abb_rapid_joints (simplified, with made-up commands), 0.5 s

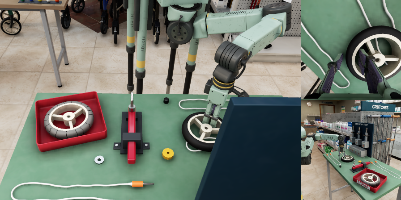R joints -57 109 81 117 69 89 -107, 641 -34 23, 0 0 -100, 72 -70 0, 44. Torso joints 569. Camera 1174 -445 670, -69 24 -68, 28 96 6
MoveAbsJ [-57.2,109.2,80.8,116.8,68.6,89.4,-107.0], v10, fine, tool0;
g_MoveTo 44.0;
Set_torso [569.0];

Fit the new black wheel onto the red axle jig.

g_MoveTo 18.0;
